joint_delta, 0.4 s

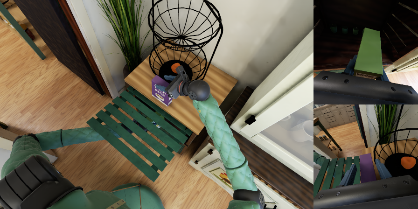R joints 51 13 -54 109 -108 65 -17, 659 251 972, -1 84 -54, 100 1 0, 56. L joints -11 46 -30 115 -7 -26 -129, 591 268 559, 81 -30 -50, -30 -95 8, 45. Torso joints 624. Camera 278 -24 1731, 33 27 -91, 63 -78 0

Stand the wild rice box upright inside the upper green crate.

R489501492492495489488493 L555338492469392324497497
